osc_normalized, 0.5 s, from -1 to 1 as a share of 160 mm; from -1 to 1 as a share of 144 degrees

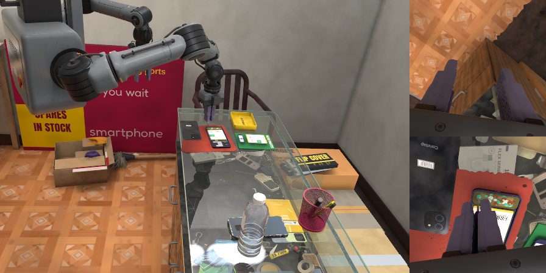R 583 -151 1020, 0 0 -100, 100 -6 0, 9. L 472 251 1061, 0 0 -100, 100 0 0, 50. Base. Camera -260 -1246 1723, 52 69 -50, 82 -56 9

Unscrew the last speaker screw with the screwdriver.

[0.004, 0.002, 0.041, 0.000, 0.000, -0.216, 1.00, 0.000, 0.000, 0.000, 0.000, 0.000, 0.000, -0.07, 0.000, 0.000, 0.000]
